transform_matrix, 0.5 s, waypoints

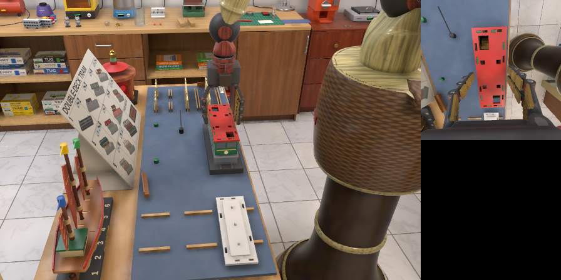R 487 70 127, 0 -1 -100, -96 -27 0, 84. Base. Camera 362 1057 711, 13 -82 -56, -99 -17 1
matrix: 0.270 -0.963 -0.002 0.487 -0.963 -0.270 -0.007 0.070 0.006 0.004 -1.000 0.127; gripper: 0.084
base: 0.000 0.000 0.000

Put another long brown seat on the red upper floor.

matrix: 0.278 -0.961 -0.002 0.504 -0.960 -0.278 -0.008 0.093 0.007 0.004 -1.000 0.148; gripper: 0.044
